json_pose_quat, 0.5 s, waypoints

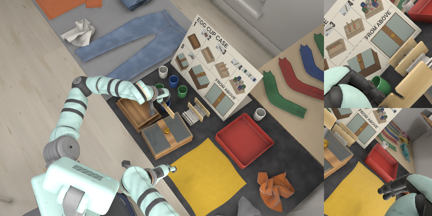R 405 9 198, 0 0 -100, 100 0 0, 81, tips 13 -10 103, 18 89 104, 3 90 105. L 569 301 137, 1 0 -100, -99 -16 -1, 0, tips 13 -34 104, 18 -44 105, 3 -45 105. Base. Camera 312 -190 1228, 20 39 -90, 89 -46 0
{"right": {"position": [0.405, 0.009, 0.198], "rotation": [0.001, -0.707, -0.707, 0.001], "gripper": 0.081, "thumb": [0.013, -0.010, 0.103], "index": [0.018, 0.089, 0.104], "middle": [0.003, 0.090, 0.105]}, "left": {"position": [0.569, 0.301, 0.137], "rotation": [0.004, -0.761, 0.649, -0.003], "gripper": 0.000, "thumb": [0.013, -0.034, 0.104], "index": [0.018, -0.044, 0.105], "middle": [0.003, -0.045, 0.105]}, "base": [0.000, 0.000, 0.000]}

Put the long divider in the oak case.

{"right": {"rotation": [0.000, -0.707, -0.707, 0.001]}, "left": {"position": [0.478, 0.372, 0.128], "rotation": [-0.002, -0.761, 0.649, 0.001], "thumb": [0.016, -0.059, 0.091], "index": [0.017, -0.028, 0.097], "middle": [0.004, -0.038, 0.101]}}
